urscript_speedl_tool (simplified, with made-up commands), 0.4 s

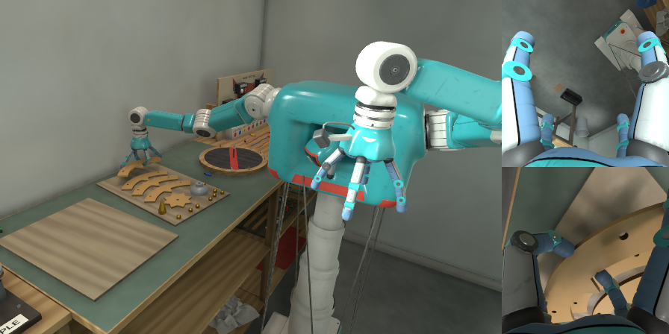R -442 603 1347, -1 100 1, 73 1 -68, 35, tips 0 -24 110, 93 0 111, 0 25 111, -90 0 113. L 200 261 505, 0 100 0, -89 0 46, 126, tips 0 73 123, 73 0 123, 0 -73 123, -73 0 123. Base. Camera 1504, 3 40 92, 100 -7 0

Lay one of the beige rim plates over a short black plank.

right: speedl(in_tool([0.196, 0.119, -0.026, 0.01, 0.02, -1.14]), a=5)
right: rq_move(214)
right: set_thumb([0.000, 0.000, 0.000])
right: set_index([0.000, 0.000, 0.000])
right: set_middle([0.000, 0.000, 0.000])
right: set_ring([0.000, 0.000, 0.000])
left: speedl(in_tool([0.000, 0.000, 0.000, 0.00, 0.00, 0.00]), a=5)
left: rq_move(0)
left: set_thumb([0.000, 0.000, 0.000])
left: set_index([0.000, 0.000, 0.000])
left: set_middle([0.000, 0.000, 0.000])
left: set_ring([0.000, 0.000, 0.000])
set_base([0.000, 0.000, 0.000])
